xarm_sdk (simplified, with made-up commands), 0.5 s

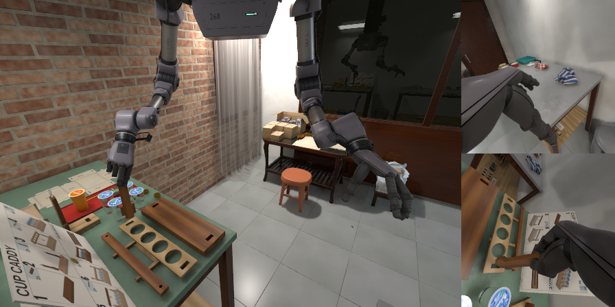R 324 -381 1006, 19 -33 -93, 86 50 0, 6, tips 15 34 124, 21 55 126, 5 55 125, -12 43 56, -28 40 51. L 457 354 1050, 44 -22 -87, -75 -62 -23, 96, tips 15 12 123, 26 -105 124, 5 -106 125, -16 -106 122, -40 -102 103. Base. Camera 904 75 1380, -91 -11 -40, -11 99 -3
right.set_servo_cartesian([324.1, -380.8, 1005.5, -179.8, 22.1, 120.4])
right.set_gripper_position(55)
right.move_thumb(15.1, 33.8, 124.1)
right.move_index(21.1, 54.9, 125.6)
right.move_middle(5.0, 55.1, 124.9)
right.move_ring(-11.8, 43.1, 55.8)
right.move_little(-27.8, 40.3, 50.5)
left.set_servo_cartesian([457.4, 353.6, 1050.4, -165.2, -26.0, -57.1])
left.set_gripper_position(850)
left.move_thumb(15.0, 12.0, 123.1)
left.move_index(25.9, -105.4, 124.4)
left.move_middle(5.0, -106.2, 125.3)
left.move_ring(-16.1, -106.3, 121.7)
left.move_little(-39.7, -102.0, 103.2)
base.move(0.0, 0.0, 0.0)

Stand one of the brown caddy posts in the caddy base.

right.set_servo_cartesian([245.8, -352.6, 1008.7, -179.8, 21.8, 141.5])
right.set_gripper_position(0)
right.move_thumb(19.1, 61.8, 112.1)
right.move_index(20.1, 38.6, 118.3)
right.move_middle(5.0, 43.7, 119.0)
right.move_ring(-11.7, 43.0, 55.6)
right.move_little(-27.5, 40.0, 50.8)
left.set_servo_cartesian([457.6, 353.3, 1050.4, -165.2, -26.0, -57.1])
